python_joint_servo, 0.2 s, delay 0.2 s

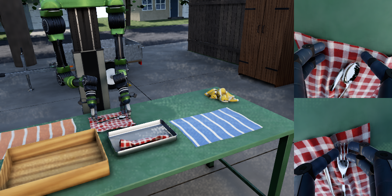R joints -23 -3 106 -23 -70 -144, 478 -93 20, -1 0 -100, -98 20 1, 14, tips 0 -16 144, 12 19 147, -12 13 146. L joints -17 0 102 -15 -65 -157, 516 112 17, 0 0 -100, 100 7 0, 66, tips 0 42 146, 12 -41 147, -12 -41 147. Torso joints 638. Base. Camera 1791 -231 673, -86 33 -39, 38 92 -5
right.servo_j([-0.407, -0.058, 1.856, -0.398, -1.226, -2.511])
right.gripper.move(0.014)
right.move_thumb(0.000, -0.016, 0.144)
right.move_index(0.012, 0.019, 0.147)
right.move_middle(-0.012, 0.013, 0.146)
left.servo_j([-0.300, 0.008, 1.777, -0.260, -1.138, -2.738])
left.gripper.move(0.066)
left.move_thumb(0.000, 0.042, 0.146)
left.move_index(0.012, -0.041, 0.147)
left.move_middle(-0.012, -0.041, 0.147)
torso.move(0.638)
base.move(0.000, 0.000, 0.000)

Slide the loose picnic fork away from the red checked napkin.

right.servo_j([-0.407, -0.058, 1.853, -0.399, -1.224, -2.510])
right.gripper.move(0.000)
right.move_thumb(0.000, -0.010, 0.142)
right.move_index(0.012, 0.012, 0.144)
right.move_middle(-0.012, 0.007, 0.144)
left.servo_j([-0.298, 0.010, 1.767, -0.256, -1.138, -2.738])
left.gripper.move(0.068)
left.move_thumb(0.000, 0.043, 0.145)
left.move_index(0.012, -0.042, 0.147)
